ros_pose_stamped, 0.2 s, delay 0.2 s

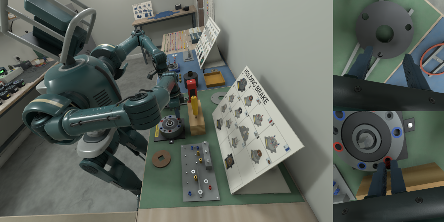R 381 75 81, 1 0 -100, -12 99 0, 9. L 296 290 88, 0 0 -100, -44 90 0, 53. Base. Camera 526 -527 637, -24 73 -64, 97 14 -20
right_pose: {position: {x: 0.3807, y: 0.0751, z: 0.0810}, orientation: {x: -0.058, y: 0.998, z: 0.001, w: 0.003}}
right_gripper: {position: 0.0089}
left_pose: {position: {x: 0.2958, y: 0.2900, z: 0.0878}, orientation: {x: 0.228, y: -0.974, z: -0.001, w: 0.001}}
left_gripper: {position: 0.0529}
base: {forward: 0.0000, left: 0.0000, turn_left: 0.000}

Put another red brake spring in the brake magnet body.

right_pose: {position: {x: 0.3804, y: 0.0739, z: 0.0724}, orientation: {x: -0.058, y: 0.998, z: 0.001, w: 0.003}}
right_gripper: {position: 0.0000}
left_pose: {position: {x: 0.2957, y: 0.2898, z: 0.0878}, orientation: {x: 0.228, y: -0.974, z: -0.001, w: 0.001}}
